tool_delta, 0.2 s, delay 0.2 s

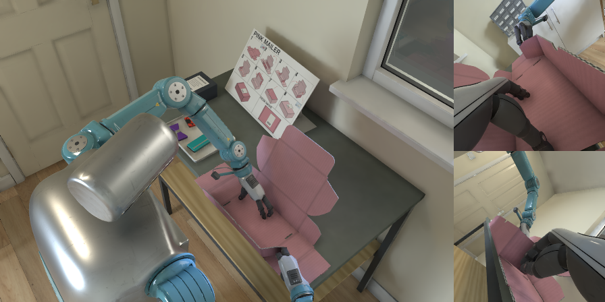R 163 1140 590, -9 67 74, -23 -73 64, 0, tips 15 44 124, 21 53 125, 4 49 125. L 86 1159 796, 2 100 0, -73 2 68, 96, tips 15 10 123, 21 -103 125, 3 -110 124. Base. Camera 1173, 0 74 67, 100 0 0

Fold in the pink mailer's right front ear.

R497503503501501501501t500504499i500497499m501500500 L502504512499501500500t500500501i500499500m501506502 B500500500
